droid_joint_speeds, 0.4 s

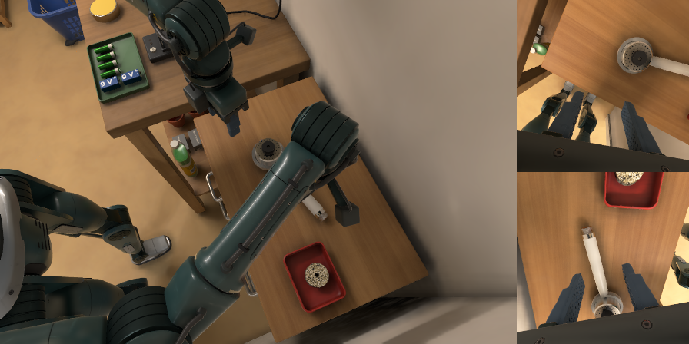R joints 63 13 -42 59 46 -105 -79, 596 -162 116, 1 3 -100, -96 -27 -1, 50. L joints 90 11 -94 75 -89 86 -100, 509 10 154, 0 0 -100, 29 -96 0, 50. Torso joints 505. Base. Camera 472 -304 636, 11 37 -92, 92 -38 -5

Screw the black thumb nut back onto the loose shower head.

done
